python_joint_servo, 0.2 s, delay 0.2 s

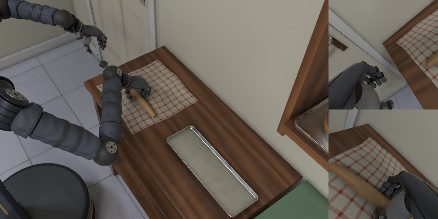R joints 39 39 -49 106 24 -80 54, 564 -192 822, 0 0 -100, 100 -9 0, 41, tips 14 18 125, 21 74 126, 4 74 125, -13 74 122, -28 74 109. L joints 73 34 -79 106 45 -77 62, 567 77 914, 0 0 -100, -98 17 0, 42, tips 15 -19 124, 21 -75 125, 4 -76 125, -12 -76 122, -28 -78 109. Torso joints 663. Base. Camera -47 -1044 1955, 43 48 -76, 73 -69 -2
right.servo_j([0.676, 0.673, -0.855, 1.855, 0.426, -1.399, 0.935])
right.gripper.move(0.041)
right.move_thumb(0.014, 0.018, 0.125)
right.move_index(0.021, 0.074, 0.126)
right.move_middle(0.004, 0.074, 0.125)
right.move_ring(-0.013, 0.074, 0.122)
right.move_little(-0.028, 0.074, 0.109)
left.servo_j([1.274, 0.594, -1.372, 1.854, 0.778, -1.347, 1.086])
left.gripper.move(0.042)
left.move_thumb(0.015, -0.019, 0.124)
left.move_index(0.021, -0.075, 0.125)
left.move_middle(0.004, -0.076, 0.125)
left.move_ring(-0.012, -0.076, 0.122)
left.move_little(-0.028, -0.078, 0.109)
torso.move(0.663)
base.move(0.000, 0.000, 0.000)

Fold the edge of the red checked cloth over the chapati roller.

right.servo_j([0.684, 0.674, -0.850, 1.867, 0.435, -1.417, 0.934])
right.gripper.move(0.043)
right.move_index(0.021, 0.075, 0.126)
right.move_ring(-0.013, 0.075, 0.122)
right.move_little(-0.028, 0.078, 0.109)
left.servo_j([1.269, 0.586, -1.376, 1.863, 0.767, -1.356, 1.101])
left.move_index(0.021, -0.074, 0.126)
left.move_little(-0.027, -0.079, 0.109)
